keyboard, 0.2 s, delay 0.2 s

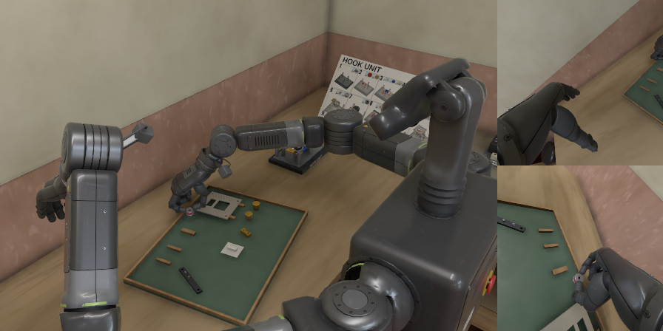R -169 794 985, 0 100 0, -96 0 -27, 7, tips 18 31 106, 18 62 108, 7 44 65, -10 41 58, -21 40 53. L -286 520 616, 0 100 0, 78 0 -63, 96, tips 15 12 123, 21 -106 124, 4 -106 125, -13 -107 122, -28 -104 102. Base. Camera 845, -1 55 84, 100 1 0

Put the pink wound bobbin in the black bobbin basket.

R> d32 r3 w33 e6 x7
